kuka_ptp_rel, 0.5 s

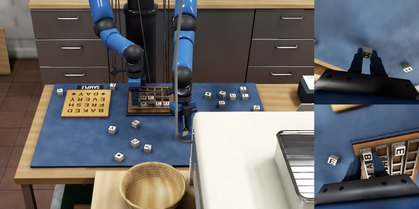R joints -25 16 86 0 -102 -64, 492 -20 68, 0 0 -100, -100 1 0, 32. L joints -6 38 49 -5 -78 31, 679 175 58, 16 7 -98, -41 91 -1, 23. Torso joints 793. Base. Camera 2104 35 1203, -81 2 -58, 2 100 1

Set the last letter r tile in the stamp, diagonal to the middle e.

R: PTP_REL {A1 5.91, A2 6.26, A3 -7.53, A4 7.26, A5 6.47, A6 7.93}
R: GRIP(41.3)
L: PTP_REL {A1 -3.50, A2 -14.89, A3 29.77, A4 0.45, A5 -14.65, A6 -4.38}
L: GRIP(0.3)
